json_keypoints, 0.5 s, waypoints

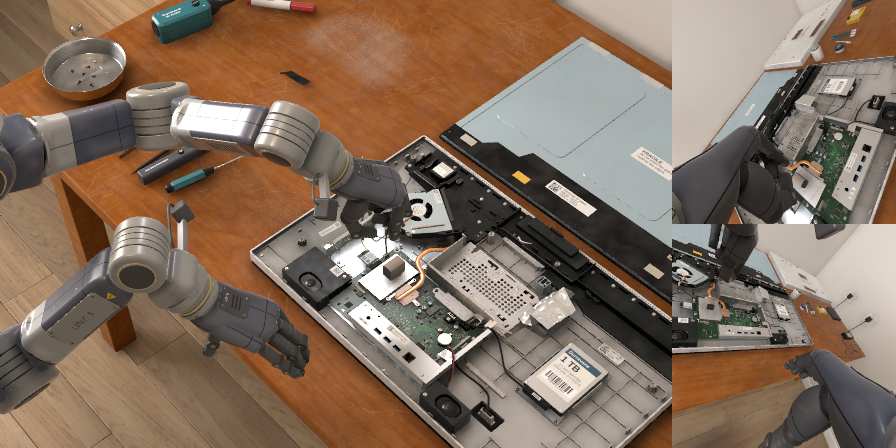R 463 53 168, 0 0 -100, 100 0 0, 96, tips 15 -12 123, 21 106 124, 4 106 125, -13 107 122, -28 104 102. L 613 256 169, 0 0 -100, -96 -27 0, 7, tips 19 -37 108, 16 -69 129, 5 -48 96, -10 -39 82, -22 -36 68. Camera 660 -754 1363, -7 65 -76, 100 7 -3
{"right": {"points": [463.1, 53.8, 287.8, 404.8, 53.4, 167.9, 520.8, 53.6, 167.7], "thumb": [14.9, -12.0, 123.1], "index": [21.1, 105.6, 124.2], "middle": [3.9, 106.3, 125.3], "ring": [-12.6, 106.7, 121.6], "little": [-28.2, 104.3, 102.2]}, "left": {"points": [613.4, 255.2, 289.5, 600.5, 252.2, 169.4, 626.1, 259.4, 169.5], "thumb": [19.0, -36.7, 107.5], "index": [15.7, -69.0, 128.7], "middle": [5.1, -47.5, 96.4], "ring": [-10.3, -38.7, 82.2], "little": [-21.7, -36.1, 68.0]}}

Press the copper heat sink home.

{"right": {"points": [463.5, 54.2, 287.5, 405.3, 53.8, 167.7, 521.3, 53.9, 167.4]}, "left": {"points": [613.9, 255.9, 289.2, 557.5, 240.3, 169.4, 669.2, 271.5, 168.9], "thumb": [15.1, 12.3, 122.9], "index": [20.7, -106.3, 124.3], "middle": [3.7, -106.5, 125.3], "ring": [-12.6, -106.0, 121.4], "little": [-27.8, -101.9, 103.7]}}
